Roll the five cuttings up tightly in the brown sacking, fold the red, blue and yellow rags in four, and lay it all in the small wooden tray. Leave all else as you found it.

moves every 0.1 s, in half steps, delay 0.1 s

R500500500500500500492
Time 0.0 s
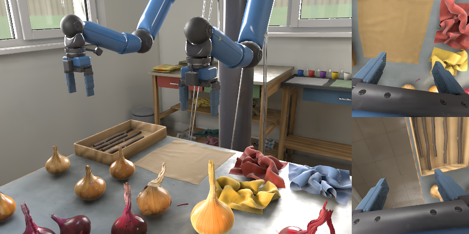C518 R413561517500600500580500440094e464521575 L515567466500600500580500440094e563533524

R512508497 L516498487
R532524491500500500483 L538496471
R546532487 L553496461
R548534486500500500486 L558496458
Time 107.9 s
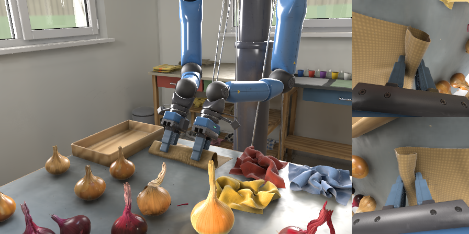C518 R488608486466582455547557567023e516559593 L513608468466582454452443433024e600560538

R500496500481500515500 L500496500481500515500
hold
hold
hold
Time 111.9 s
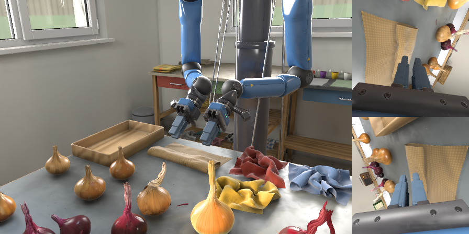C518 R494596495452562438536579551019e517560611 L520596476453561437465421449020e620558547

R493498490527500480500 L492498491526500478500
R493498490527500480513 L492498491527500480512
R493500490527500480500 L492500491527500480500
R491500489527500480505 L492500488526500478505
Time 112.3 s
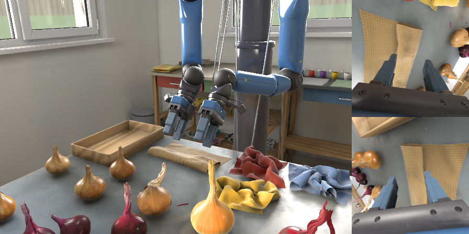C518 R493596492464580452546560565060e517560600 L518596474464580452454440435060e607560542

R491502489526500478500 L491502487526500478500
R490504488526500478505 L490504488527500480505
R491506487527500480500 L490508488527500480500
R491510487526500481505 L490510488527500480505
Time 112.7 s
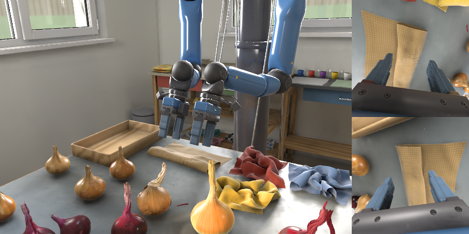C518 R491597490478593470554537576070e515558585 L516597471477593470446463424070e593559533

R490512488526500481500 L492512488526500478500
R492514491527500480505 L493514490526500478505
R494514494527500480500 L494514494527500480500
R498516497521500484500 L498514497521500484500
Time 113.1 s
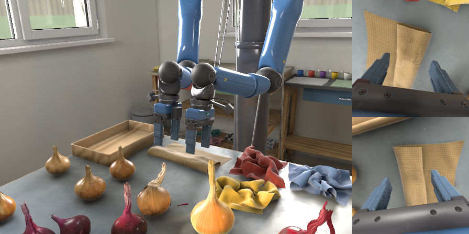C518 R489599487493599491558512581080e510553570 L514600469493599491442488419080e580556522

R499516498 L499518498
R501520502 L501522502
R502524503 L501524502
R501528502 L500528500500500500500
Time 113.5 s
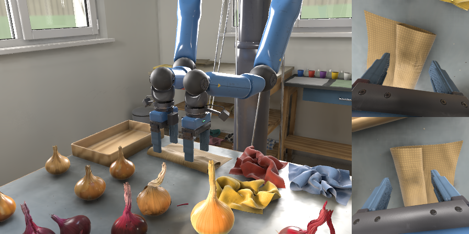C518 R488604487500600500558500581080e507550564 L513604468500600500442500419080e576553518

R500534500 L500532500
R499528498 L499526498
L500512500
hold
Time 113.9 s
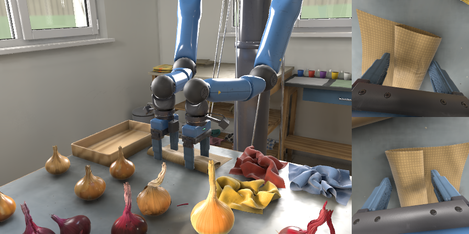C518 R488610487500600500558500581080e507550564 L513610468500600500442500419080e576553518

hold
hold
hold
R500500500500502500496 L499500498500500500496
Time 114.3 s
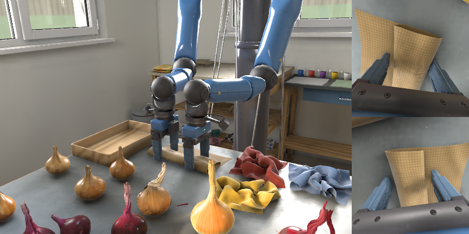C518 R488610487500600500558500581080e507550564 L513610468500600500442500419080e576553518

R499500498
L498498497
R499498498 L498498497
R498500497500500500496 L498500497500500500496
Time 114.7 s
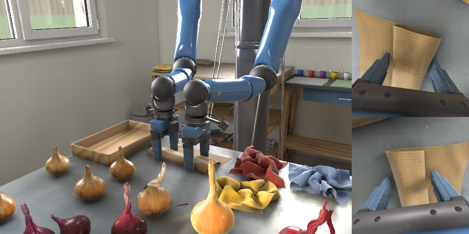C518 R488610487500600500559500581076e507550564 L513610468500600500442500419076e576553517

R498500497 L498500497
R498498497500500500496 L498500497500500500496
R498498497
R496500498500500500496 L497498499500500500496
